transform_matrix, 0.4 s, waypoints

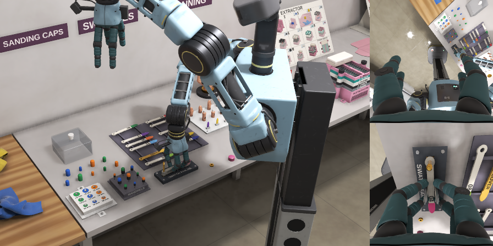R 303 -163 33, -1 -1 -100, 64 -77 0, 6, tips 19 -12 130, 19 10 131, -19 11 131, -19 -12 131. L 454 141 624, 0 0 -100, 0 -100 0, 112, tips 19 66 131, 19 -66 131, -19 -66 131, -19 66 131. Base. Camera 187 1280 1168, 5 -84 -55, -100 -8 3
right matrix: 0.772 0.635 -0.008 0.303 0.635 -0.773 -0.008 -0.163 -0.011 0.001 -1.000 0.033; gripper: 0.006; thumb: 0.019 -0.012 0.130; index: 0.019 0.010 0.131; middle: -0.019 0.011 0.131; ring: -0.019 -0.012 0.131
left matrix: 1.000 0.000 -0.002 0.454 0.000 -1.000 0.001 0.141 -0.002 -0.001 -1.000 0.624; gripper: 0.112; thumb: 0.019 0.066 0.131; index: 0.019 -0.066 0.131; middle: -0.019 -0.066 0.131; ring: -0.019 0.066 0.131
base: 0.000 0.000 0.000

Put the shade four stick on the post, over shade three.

right matrix: 0.771 0.637 -0.002 0.304 0.637 -0.771 -0.007 -0.163 -0.006 0.004 -1.000 0.031; gripper: 0.000; thumb: 0.019 -0.007 0.128; index: 0.019 0.001 0.127; middle: -0.019 0.003 0.128; ring: -0.019 -0.004 0.128
base: 0.000 0.000 0.001
